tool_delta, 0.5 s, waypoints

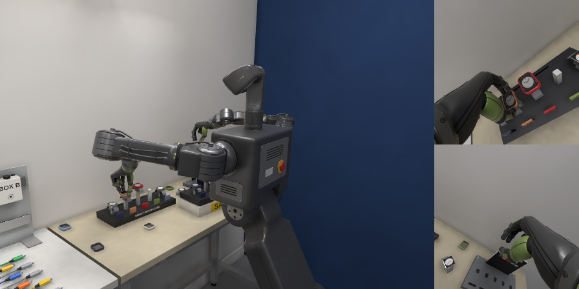R -92 370 1649, -30 93 22, -74 -37 56, 16, tips 15 31 125, 24 62 125, 6 62 125, -10 40 66, -22 39 59. L -388 545 1334, 1 100 0, 74 -1 -67, 40, tips 15 -18 124, 24 -74 125, 6 -73 125, -10 -43 56, -22 -42 51. Base. Camera 657, 1 23 97, 100 -3 0

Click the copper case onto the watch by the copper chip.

R500500500500500500501t500500500i500500500m500500500r500500500l500500500 L499501509500500500483t505454482i498524493m499523492r500500499l501500500 B500500500
